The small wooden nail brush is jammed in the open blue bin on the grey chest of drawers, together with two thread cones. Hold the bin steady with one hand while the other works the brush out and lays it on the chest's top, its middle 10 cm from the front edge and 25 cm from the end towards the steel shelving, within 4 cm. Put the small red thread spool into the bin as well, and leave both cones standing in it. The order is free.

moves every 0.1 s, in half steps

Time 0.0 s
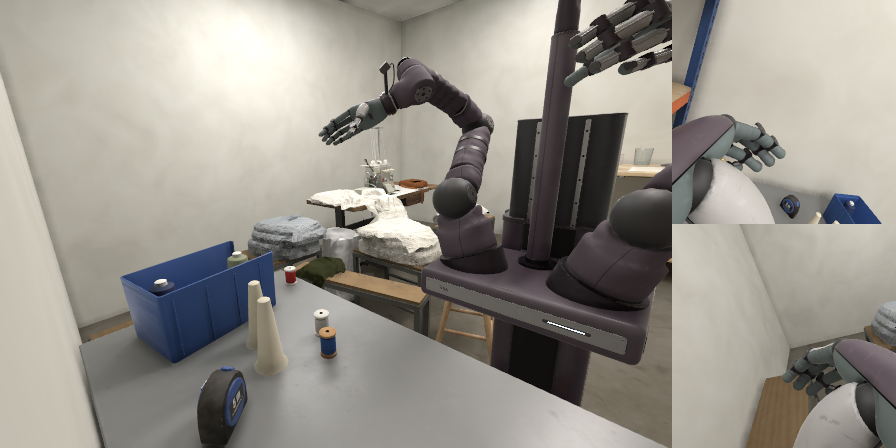C515 R501497473430556456446499584114t515476637i521609641m504609641r487610636l472611618e620498530 L576482356421546541553515584114t515524637i521391641m504391641r487390636l472389618e710482401

R499500498 L499500498
Rm500498500
Ri498500500m500476498r500488501l500497502
Ri496500500m501443479r501451491l498472508
Ri495500500m502435452r502429464l501433494
Ri496500500m502457447r504442438l505426459
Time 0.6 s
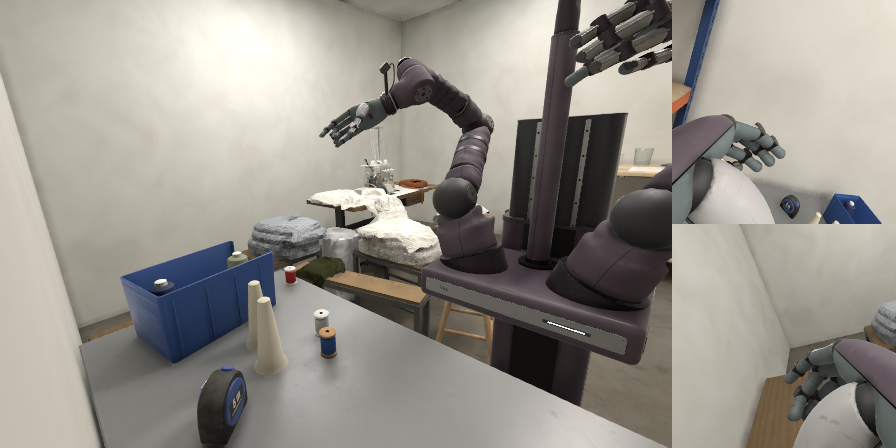C515 R501497473430556456446499584090t515475637i517609641m505551617r489558624l471575626e620498530 L576482356421546541552515584114t515524637i521391641m504391641r487390636l472389618e710482401

Rm502484465r502473452l506456439
hold
Rm500499495r501499492l501503483
Rr500501494l501502495
hold
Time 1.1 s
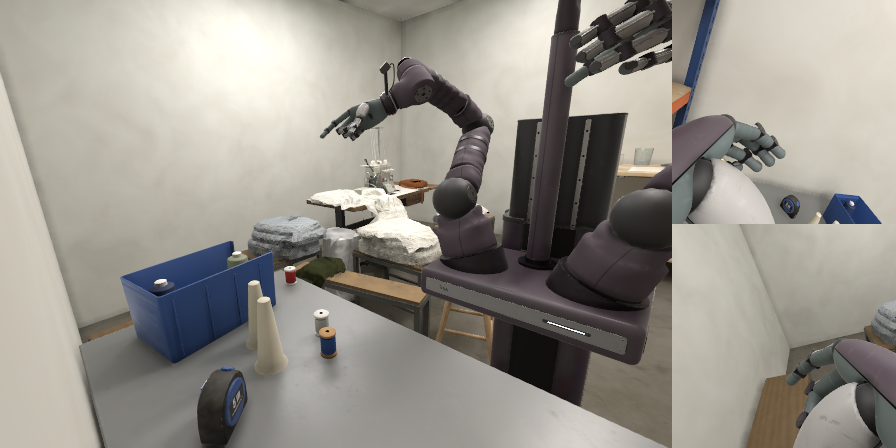C515 R501497473430556456446499584082t515475637i515609641m506535580r491531572l477532564e620498530 L576482356421546541552515584114t515524637i521391641m504391641r487390636l472389618e710482401

Li501500500r500512501l500503502
Li502500500m501500500r501549491l498528508
Li502500500m502500500r502571464l501567494
Lr504558438l505574459
Li501500500r502527452l506544439
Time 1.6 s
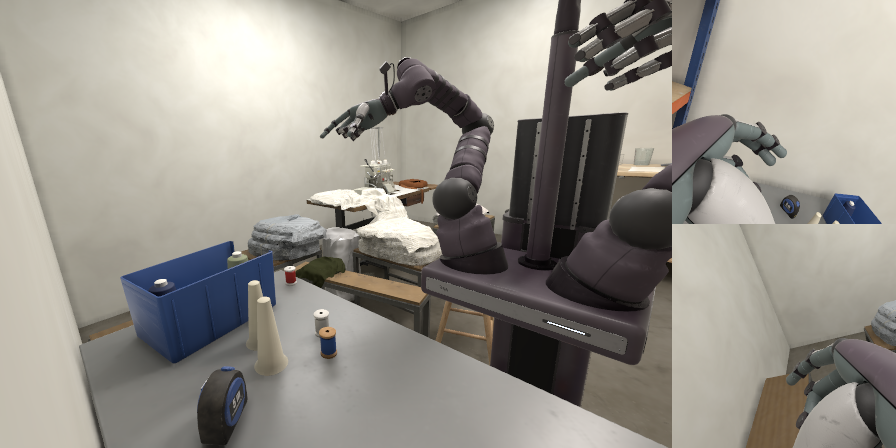C515 R501497473430556456446499584082t515475637i515609641m506535580r491532570l477532563e620498530 L576482356421546541552515584114t515525637i523391641m506391641r490464598l473459609e710482401

hold
Lr501501492l501497483
Rt500501500i500499500 Lt500499500i500501500m500501500r500499494l501498495
R494502494502500499500t500511502i500488500 L493502500497502499500t500489502i500512500m500512500
R489506488505500497500t500514502i500488500 L484508505495504499500t500486502
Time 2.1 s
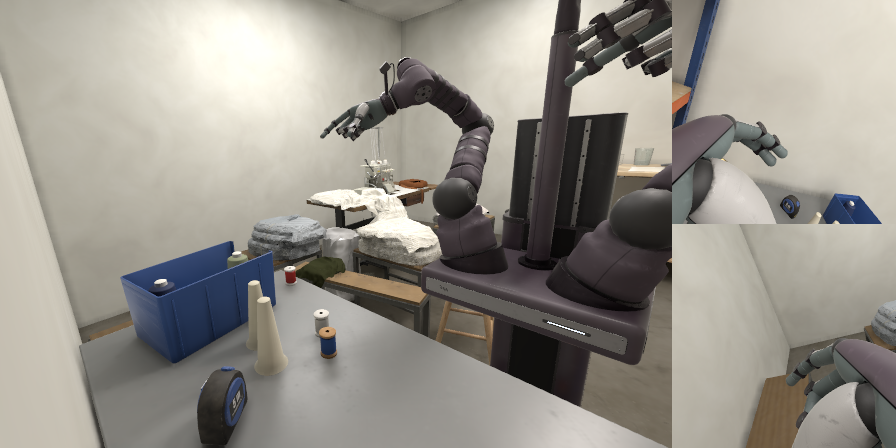C515 R501497473430556456446499584078t515477638i515605641m506535580r491532570l477532563e620497530 L576482356421546541553515584113t515522638i524395641m506394641r491468571l477468563e710482401

R479512475510498494500t500515502i500488500 L468516509490508499500t500485502i500511500m500512500
R465520460515496489500i500488500 L449526516485512497500i500511500m500512500
R450530441522494485500i500488500 L428538523477518497500i500512500m500512500
R435540424527494480500i500488500 L407550531471522494500i500511500m500512500
R421550407534494476500t500504498i500488500 L386560538464528493500t500496498i500512500m500512500
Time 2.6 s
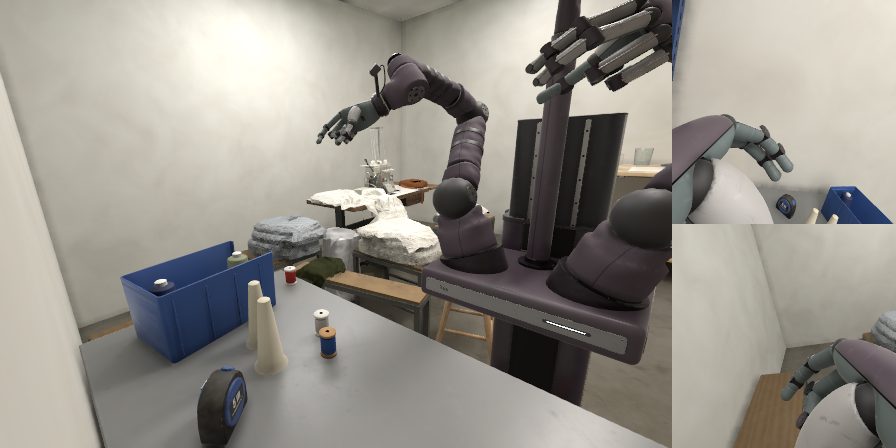C515 R495502466436566461444494582051t515493640i515585641m506535580r491532570l477532563e612486525 L566487360426552542560523576076t515507640i524415641m506415641r491468570l477468563e705477394

R410558393540492473500t500509499i500495500 L368568544459532494500t500491499i500512500m500512500
R403564385543492471500t500511500i500495500 L358574550455534494500t500489500i500512500m500512500
R400568380545490470500t500511500 L353578553452536493500t500489500i500505500m500505500
R399570378545490470500t500504501i500491499m500500499r500500499l500500499 L354578555450536494500t500490500i500505500m501505500
R399570378545490470500t500501500i500499500m501500500r501500500l501500500 L355578556450536494500t500491500
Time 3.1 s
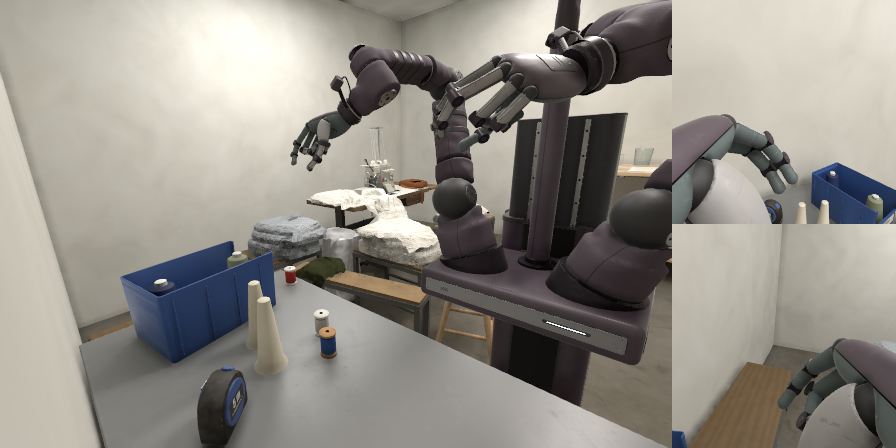C515 R477515445452585479437483576033t515507640i515574640m506535580r491532570l477532563e581464505 L540502369439568540577539551047t515492640i524429641m506430641r491468570l477468563e683465378

R409564391537490472500m500500501r501500500 L371570552453532495500t500498500i500501500m500501500
R425552410528492477500t500502499m500500501r500500501 L396558544460526495500t500496500i500505499m500505499r500500498l500500499
R441542430520494482500t500505500i500493499m500500499r499500499l500500499 L419544535468522497500t500498500i500501500m500501500r501500500l500501500
R452532440515496487500t500502500i500501500m500500499r499500500l499500500 L436536533474520499500t500500499r500500501e409488499
R448534438514494485500i500502500 L434538534469520499500t500498499m500498500r500500501e405490504
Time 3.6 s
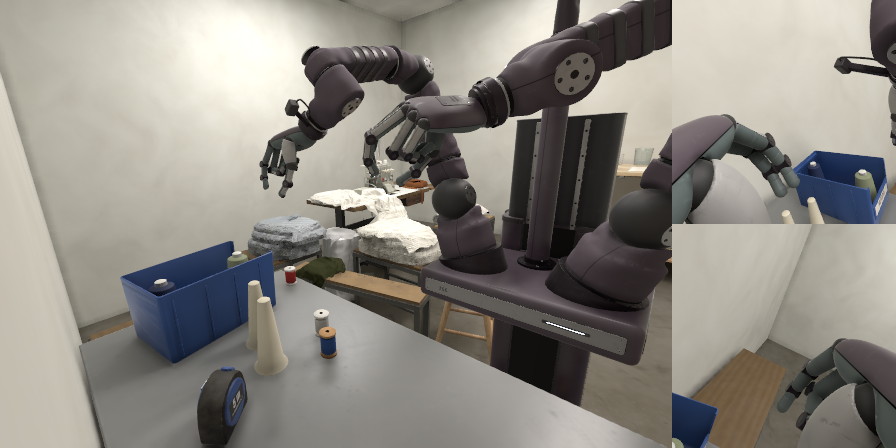C515 R463526428468595495430479569028t515510640i515571640m507535579r491532570l478532562e555461484 L519514377448580530585546525038t515486640i524433641m507433640r492468570l477469563e659460374

R431542420515494482500m500500501 L417548544462526499500t500498500e387492508
R412552403517492477500 L399558556451532499500l500499500
R399558392515492473500 L387566565441538497500
R396560392514492471500 L387570568436538498500
R403558397510492473500 L389570569436538498500
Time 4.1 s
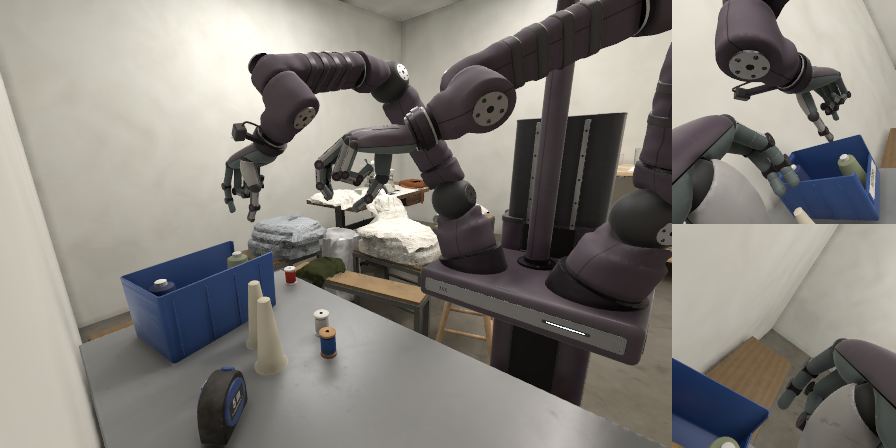C515 R447535411483598505424484563031t515509640i515575640m507535580r491532570l477532563e533469463 L501526385454588513588547492037t516484640i524432641m507432640r491468570l477468563e634459377

R414552407509492476500 L391570572436538500500
R427542422507494480500 L390570570436538500500
R442534436504494484500 L395570570437538499500
R459524452503496489500 L401566564440536500500
R475516468 L411560558447532501500
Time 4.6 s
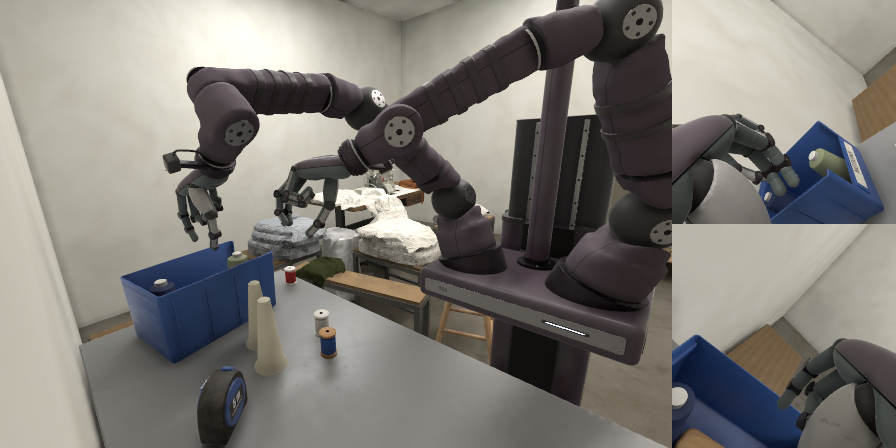C515 R433544396498600509420492560031t515509640i515575640m507535580r491532570l477532563e518485444 L479540397456589487581533452037t516484640i524432641m507432640r491468570l477468563e609465389

R487506482501498497500 L426550547454528501500
L442540540463522500500
R501498497 L459528528473516502500
L473518520482512501500
L487508510489506502500
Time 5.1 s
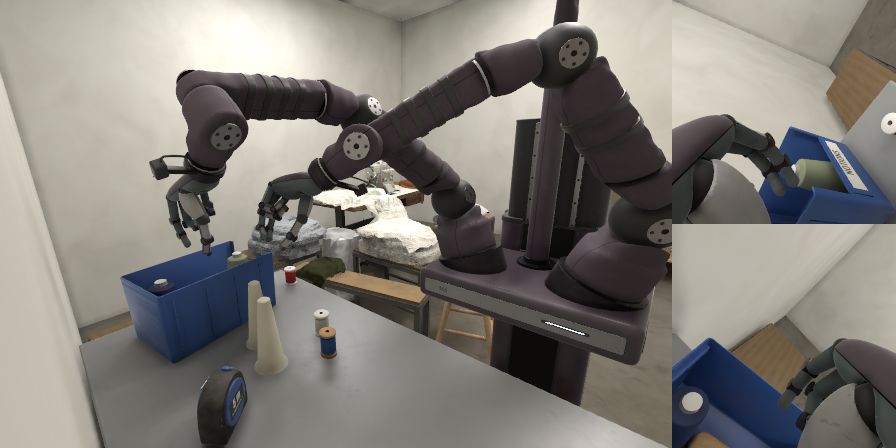C515 R431545394499600510420493559031t515509640i515575640m507535580r491532570l477532563e516489441 L467548404453584472573519434037t516484640i524432641m507432640r491468570l477468563e596472398

L495504503
hold
hold
L503498501
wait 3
R504494500 L505496501
L507496500
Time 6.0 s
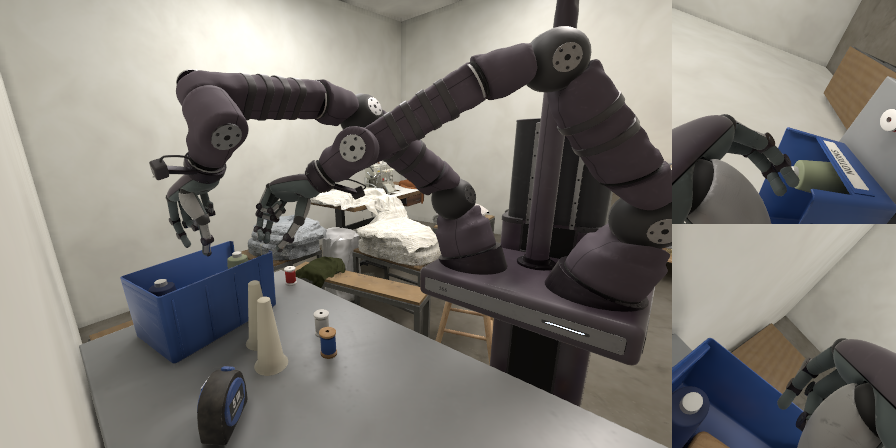C515 R431546394499600510420493559031t515509640i515575640m507535580r491532570l477532563e516489441 L466548404453583471572517433037t516484640i524432641m507432640r491468570l477468563e595473399

hold
hold
R504496500
L503496501
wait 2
L497500499
L490504499
